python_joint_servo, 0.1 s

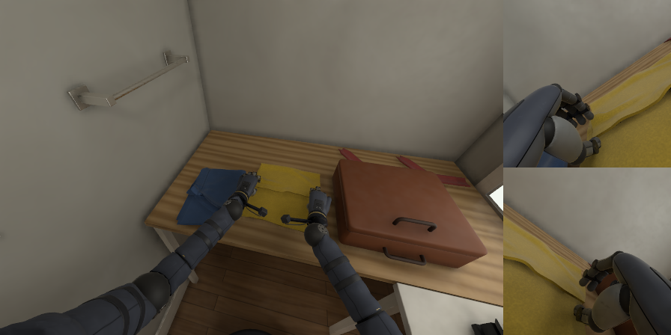R joints 11 13 -27 87 -52 -41 72, 632 -195 836, 62 -15 -77, 75 -17 64, 27, tips 15 26 124, 24 68 125, 7 69 125, -10 40 66, -22 40 60. L joints 25 7 -35 69 -35 -17 59, 688 41 835, 61 -19 -77, -75 16 -64, 27, tips 15 -26 124, 21 -68 125, 4 -68 125, -12 -69 121, -28 -71 109. Torso joints 748. Base. Head 6 43. Camera 132 8 1465, 73 7 -68, 10 -100 0
right.servo_j([0.186, 0.231, -0.475, 1.524, -0.904, -0.722, 1.263])
right.gripper.move(0.027)
right.move_thumb(0.015, 0.026, 0.124)
right.move_index(0.024, 0.068, 0.125)
right.move_middle(0.007, 0.069, 0.125)
right.move_ring(-0.010, 0.040, 0.066)
right.move_little(-0.022, 0.040, 0.060)
left.servo_j([0.431, 0.127, -0.613, 1.208, -0.611, -0.299, 1.038])
left.gripper.move(0.027)
left.move_thumb(0.015, -0.026, 0.124)
left.move_index(0.021, -0.068, 0.125)
left.move_middle(0.004, -0.068, 0.125)
left.move_ring(-0.012, -0.069, 0.121)
left.move_little(-0.028, -0.071, 0.109)
torso.move(0.748)
base.move(0.000, 0.000, 0.000)
head.move(0.098, 0.752)

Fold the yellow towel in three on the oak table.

right.servo_j([0.143, 0.230, -0.482, 1.591, -0.897, -0.753, 1.237])
right.gripper.move(0.028)
right.move_thumb(0.015, 0.025, 0.124)
right.move_ring(-0.010, 0.040, 0.065)
left.servo_j([0.387, 0.166, -0.642, 1.312, -0.574, -0.360, 1.015])
left.gripper.move(0.028)
left.move_index(0.021, -0.069, 0.125)
left.move_little(-0.028, -0.070, 0.109)
